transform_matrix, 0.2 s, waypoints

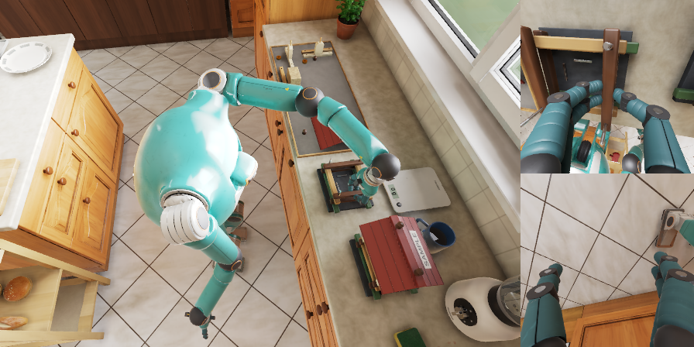R 2 -435 414, 1 0 -100, 0 100 0, 126, tips 0 -75 146, 12 74 147, -12 74 147. L 545 -30 992, -4 15 -99, 22 -96 -16, 12, tips 0 16 145, 12 -13 146, -12 -14 146. Base. Camera 249 -484 1866, -4 50 -86, 100 8 0
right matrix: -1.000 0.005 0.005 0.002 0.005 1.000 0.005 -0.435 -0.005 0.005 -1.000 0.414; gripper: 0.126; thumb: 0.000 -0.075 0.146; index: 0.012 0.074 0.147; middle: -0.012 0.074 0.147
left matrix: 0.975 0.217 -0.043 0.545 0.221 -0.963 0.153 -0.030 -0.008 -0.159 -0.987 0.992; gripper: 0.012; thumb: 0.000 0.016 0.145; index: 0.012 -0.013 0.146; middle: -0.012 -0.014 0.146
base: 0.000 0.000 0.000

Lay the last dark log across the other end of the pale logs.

right matrix: -1.000 0.005 0.006 0.002 0.005 1.000 0.005 -0.435 -0.006 0.005 -1.000 0.414
left matrix: 0.976 0.215 -0.043 0.545 0.219 -0.964 0.150 -0.030 -0.009 -0.156 -0.988 0.981; gripper: 0.001; thumb: 0.000 -0.009 0.132; index: 0.012 0.006 0.138; middle: -0.012 0.005 0.137
